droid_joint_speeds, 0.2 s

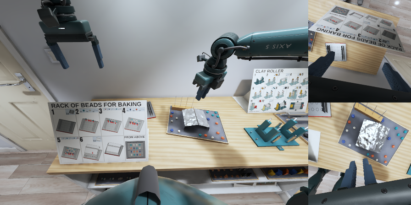R joints 126 44 -125 102 -71 72 23, 486 -222 278, 13 2 -99, 44 -90 4, 16. L joints 133 35 -117 79 -57 97 -142, 496 224 423, 0 0 -100, 0 100 0, 110. Torso joints 486. Base. Camera 114 -3 573, 76 -3 -65, -4 -100 0

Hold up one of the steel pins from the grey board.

[-0.54, -0.05, 0.11, -0.50, -0.40, -0.24, 0.44, 0.85, 0.00, 0.00, 0.00, 0.00, 0.00, 0.00, 0.00, 0.00, 0.001, 0.000, 0.000, 0.00]
